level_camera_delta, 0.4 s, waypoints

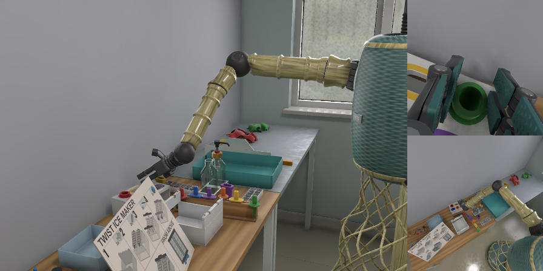R -257 632 1614, -75 57 35, 42 -1 91, 39. Camera 1545, 0 27 96, 100 1 0

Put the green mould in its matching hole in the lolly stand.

R499501500500500500496
